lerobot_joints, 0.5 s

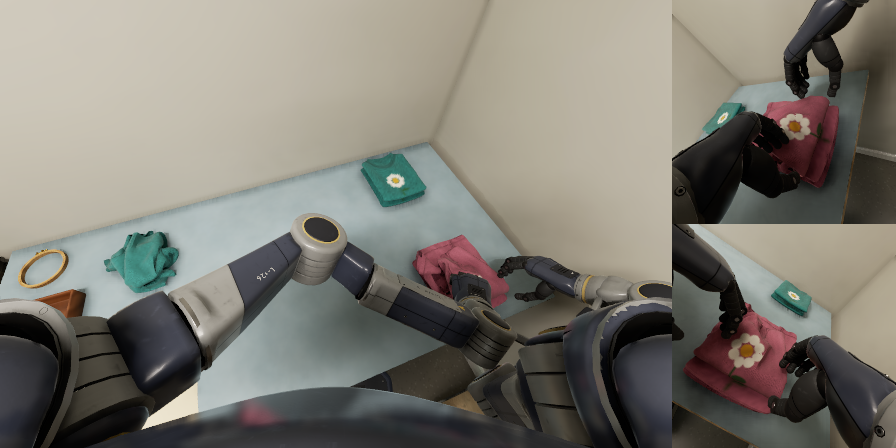R joints 92 19 -28 87 54 -105 -72, 303 -451 112, 2 19 -98, 92 39 9, 44, tips 15 17 124, 21 77 125, 4 76 125, -13 77 122, -28 78 110. L joints -45 62 -90 64 21 -75 100, 259 -321 115, 3 -13 -99, -91 41 -8, 44, tips 15 -18 124, 21 -76 125, 4 -76 125, -13 -77 121, -27 -78 109. Torso joints 684. Base. Head 0 58. Camera 101 -3 730, 53 0 -85, 0 -100 0
{"right_j1.pos": 92.0, "right_j2.pos": 19.1, "right_j3.pos": -28.1, "right_j4.pos": 86.7, "right_j5.pos": 53.7, "right_j6.pos": -104.8, "right_j7.pos": -72.0, "right_grip.pos": 46, "right_thumb_x.pos": 15.0, "right_thumb_y.pos": 17.4, "right_thumb_z.pos": 124.1, "right_index_x.pos": 20.7, "right_index_y.pos": 76.6, "right_index_z.pos": 125.1, "right_middle_x.pos": 3.7, "right_middle_y.pos": 76.3, "right_middle_z.pos": 125.4, "right_ring_x.pos": -12.6, "right_ring_y.pos": 76.8, "right_ring_z.pos": 122.0, "right_little_x.pos": -27.9, "right_little_y.pos": 78.2, "right_little_z.pos": 109.6, "left_j1.pos": -45.1, "left_j2.pos": 62.0, "left_j3.pos": -90.1, "left_j4.pos": 64.0, "left_j5.pos": 21.0, "left_j6.pos": -74.5, "left_j7.pos": 99.9, "left_grip.pos": 46, "left_thumb_x.pos": 15.0, "left_thumb_y.pos": -17.5, "left_thumb_z.pos": 124.3, "left_index_x.pos": 21.0, "left_index_y.pos": -76.3, "left_index_z.pos": 125.4, "left_middle_x.pos": 4.3, "left_middle_y.pos": -76.3, "left_middle_z.pos": 125.2, "left_ring_x.pos": -12.5, "left_ring_y.pos": -76.9, "left_ring_z.pos": 121.2, "left_little_x.pos": -27.5, "left_little_y.pos": -78.3, "left_little_z.pos": 109.2, "t1.pos": 683.5, "forward.pos": 0.0, "left.pos": 0.0, "turn_left.pos": 0.0, "pan.pos": -0.1, "tilt.pos": 58.0}

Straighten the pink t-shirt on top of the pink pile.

{"right_j1.pos": 92.0, "right_j2.pos": 18.7, "right_j3.pos": -28.1, "right_j4.pos": 86.2, "right_j5.pos": 53.3, "right_j6.pos": -104.2, "right_j7.pos": -72.7, "right_grip.pos": 46, "right_thumb_x.pos": 15.1, "right_thumb_y.pos": 17.2, "right_thumb_z.pos": 124.1, "right_index_x.pos": 20.6, "right_index_y.pos": 76.7, "right_index_z.pos": 125.1, "right_middle_x.pos": 3.7, "right_middle_y.pos": 76.3, "right_middle_z.pos": 125.3, "right_ring_x.pos": -12.6, "right_ring_y.pos": 76.9, "right_ring_z.pos": 122.1, "right_little_x.pos": -27.9, "right_little_y.pos": 78.4, "right_little_z.pos": 109.6, "left_j1.pos": -45.4, "left_j2.pos": 61.3, "left_j3.pos": -90.3, "left_j4.pos": 63.0, "left_j5.pos": 20.2, "left_j6.pos": -73.6, "left_j7.pos": 100.3, "left_grip.pos": 46, "left_thumb_x.pos": 15.1, "left_thumb_y.pos": -17.3, "left_thumb_z.pos": 124.3, "left_index_x.pos": 21.0, "left_index_y.pos": -76.3, "left_index_z.pos": 125.4, "left_middle_x.pos": 4.3, "left_middle_y.pos": -76.3, "left_middle_z.pos": 125.2, "left_ring_x.pos": -12.5, "left_ring_y.pos": -77.0, "left_ring_z.pos": 121.2, "left_little_x.pos": -27.4, "left_little_y.pos": -78.5, "left_little_z.pos": 109.1, "t1.pos": 683.6, "forward.pos": -0.2, "left.pos": 0.0, "turn_left.pos": 0.0, "pan.pos": -0.1, "tilt.pos": 58.0}
